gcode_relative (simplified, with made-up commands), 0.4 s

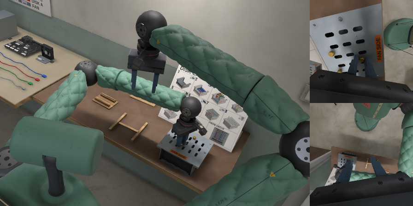R 430 -4 482, 0 0 -100, -47 88 0, 54. L 667 -92 96, 0 0 -100, -93 36 0, 20. Base. Camera -243 -410 1034, 70 37 -61, 55 -82 13

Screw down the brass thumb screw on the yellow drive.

T2 G91 G1 X-0.1 Y-0.2 Z-0.6 A0.1 B0.1 C0.2 S0.0
